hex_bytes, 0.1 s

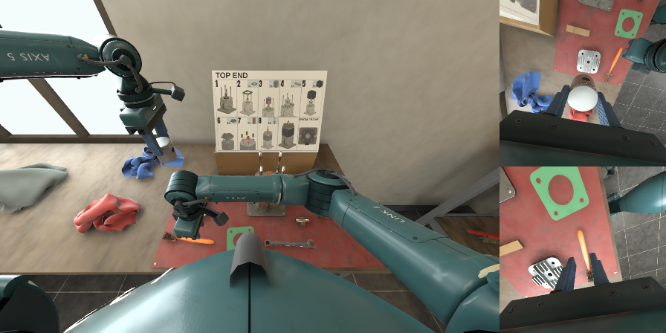R -154 491 212, -7 100 1, -11 0 -99, 27. L -243 289 363, 1 100 1, 0 1 -100, 49. Base. Head 0 46. Camera 591, 0 72 70, 100 0 0

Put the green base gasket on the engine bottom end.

800800800800800800C14800800800800800800A787F1764800800800
